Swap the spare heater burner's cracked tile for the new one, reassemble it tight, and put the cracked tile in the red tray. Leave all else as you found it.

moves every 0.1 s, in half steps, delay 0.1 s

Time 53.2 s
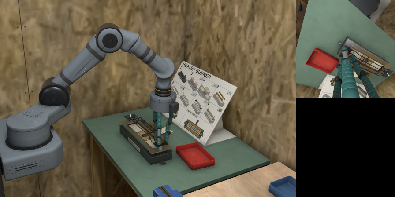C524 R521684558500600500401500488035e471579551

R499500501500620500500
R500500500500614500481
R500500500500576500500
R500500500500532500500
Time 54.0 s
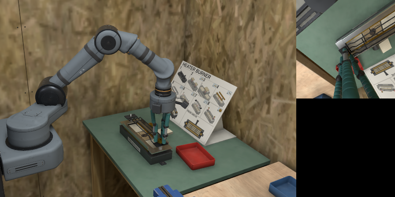C524 R521684558500600500438500579025e470580551

R501500501500492500500
R501500501500450500500
R501502501500404500500
R501502501500384500500e500500500
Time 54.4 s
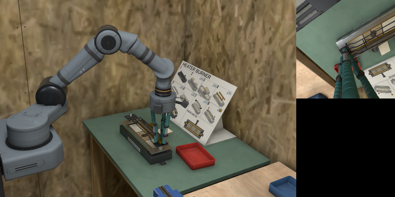C524 R521684558500600500427500568024e470580551

R501502501499380499500
R500502503499378499500
R500502503500378500500
R500502503500378500500
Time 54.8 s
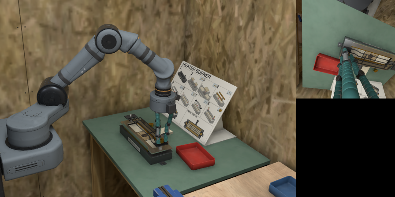C524 R521684558500600500401500488024e471579551

R500502503500380500500
R500502503500380500500
R500502503500380500500
R500502503500378500500
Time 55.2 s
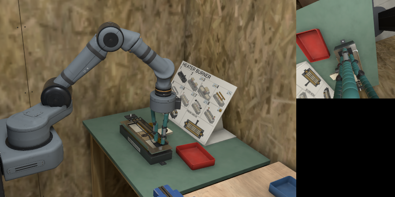C524 R521684558500600500448500415024e472577550

R500502503499380499500
R500502503499380499500
R500502503499380499500
R500502503499380501500
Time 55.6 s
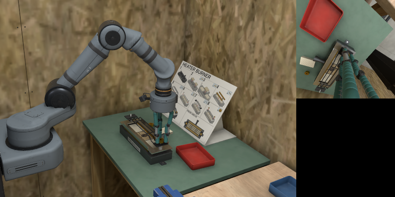C524 R521684558500600500535500406024e474575549

R499502501499380501500
R499502501500378500500
R499502501500378500500
R499502501500380500500
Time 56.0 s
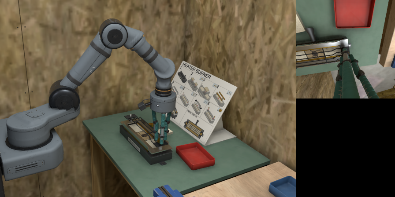C524 R521684558500600500595500468024e475574547

R499502501499380499500e501500499
R499502501499378499500
R500502500499378499500
R500502500500380500500
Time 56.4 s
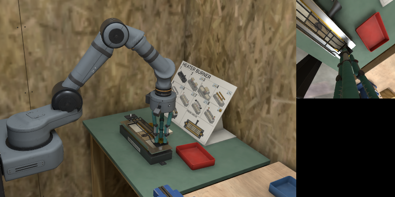C524 R521684558500600500583500555024e476573546

R501502501500388500510
R501502501499426499500
R501502501499478499500
R500500500500542500500
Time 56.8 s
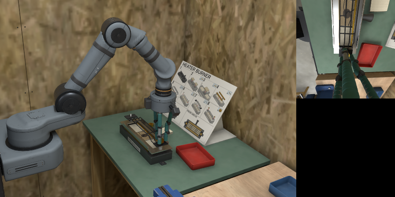C524 R521684558500600500523500597029e477572544

R501500499500594500500
R500500500500618500500
R500500500500620500500
R500500500500620500500
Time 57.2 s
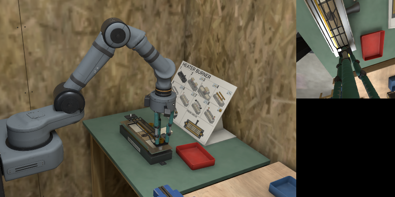C524 R521684558500600500570500571035e477573545

R499500499500620500500
R499500499500622500500
R500500500500620500500e490508513
R501500501500620500500
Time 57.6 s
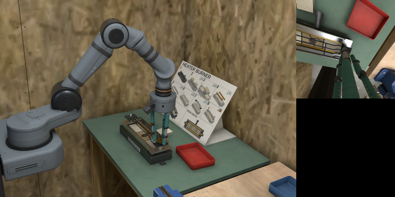C524 R521684558500600500599500489035e476574547

R499500501500620500500
R500500500500620500500
R501500499501620499500
R500500500501620499500
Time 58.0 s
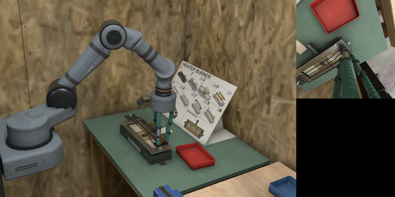C524 R521684558499600500553500415035e474575549

R500500500500620500500
R500500500500618500500
R500500500500618500500
R500500500500622500500
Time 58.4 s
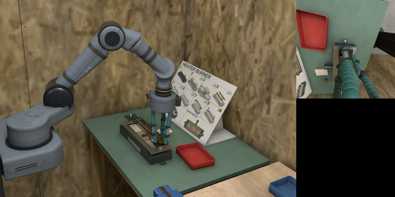C524 R521684558500600500468500405035e473577550

R500500500500620500500
R500500500500620500500
R500500500500620500500e489512506
R500500500500620500500
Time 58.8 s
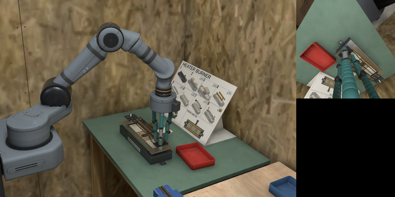C524 R521684558500600500406500467035e472578550

R499500501500620500500
R501498499500620500500
R500500500500614500481
R500500500500574500500
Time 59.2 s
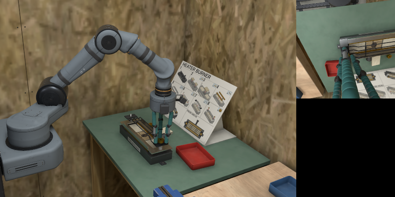C524 R521684558500600500415500553035e470580551

R499500501500530500500
hold
R500500503500500500500
hold
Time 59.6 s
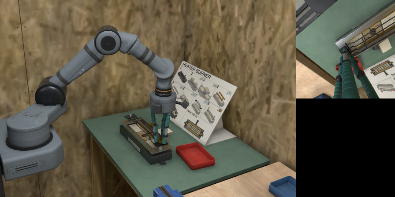C524 R521684558500600500438500579025e470581551

hold
R500500503500450500500
R500500503500400500500
R500500503500380500500
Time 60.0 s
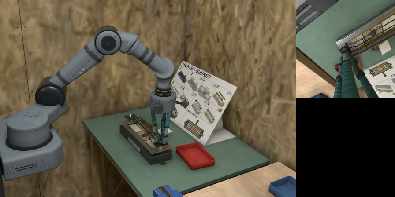C524 R521684558500600500428500569025e470581551

R500500503500378500500
R499500501499378499500
R499500501499380499500
R499500501500380500500
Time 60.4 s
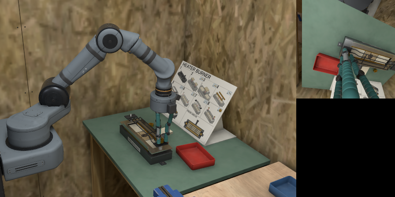C524 R521684558500600500401500487025e471579551

R499500501499380501500e503498500
R499500501499380501500
R499500501500380500500
R500500500500380500500
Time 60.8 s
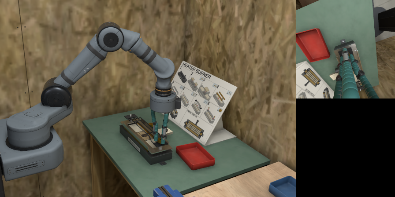C524 R521684558500600500448500414024e472577550

R500500500499378501500
R500500500500378500500
R500500500500380500500
R500500500499380499500
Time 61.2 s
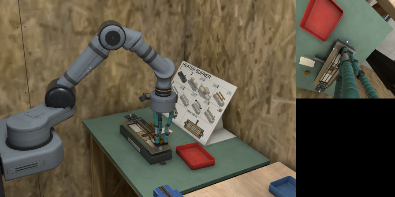C524 R521684558500600500535500406025e473575549

R501500501499380499500
R501500501499380499500
R501500501499380499500
R501500501499380499500
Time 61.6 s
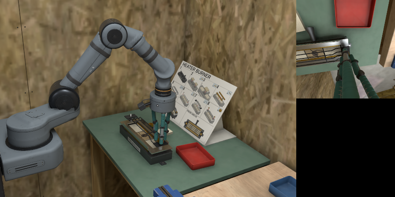C524 R521684558500600500595500469024e475574547

R501500501499380499500e504498499
R501500501499380499500
R503500503499380499500
R501500501499380499500
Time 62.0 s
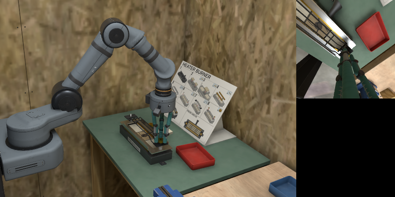C524 R521684558500600500583500555024e476573546

R501500501500386500500
R500496503500430500500
R500494503
R500494503
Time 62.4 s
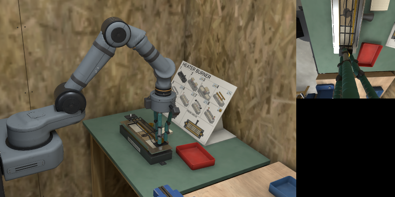C524 R521683558500600499524501597024e477572544

hold
hold
hold
R501484501
R501470499501508501500
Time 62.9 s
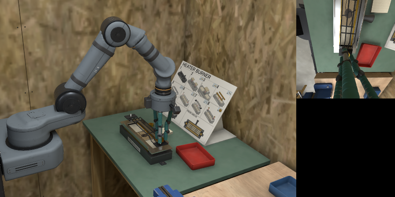C524 R521683558500600499522501598024e477572544

R507468490503528500500
R513478476500550500500
R520494463500574500500
R525512456500592500500
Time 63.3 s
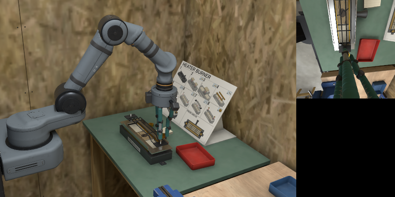C524 R523677556500600500541500591024e475570542

R527530454500600500500
R526546452500598500500e533530491
R525566456500590500500
R520580463499580499500
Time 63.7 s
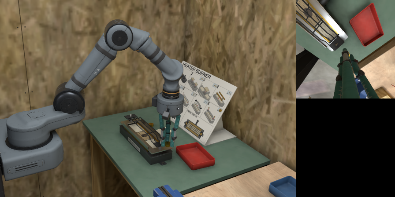C524 R528683546499600500591501542024e481574539

R516584473499558499500
R509576486500532497500
R503558494500514497500
R500538500499502499514
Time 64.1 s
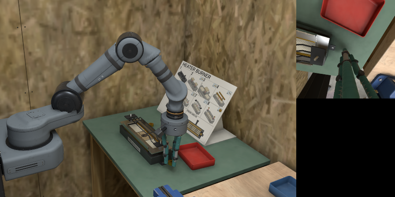C524 R532700540499600500600501499024e490584537

R499520501
hold
hold
hold
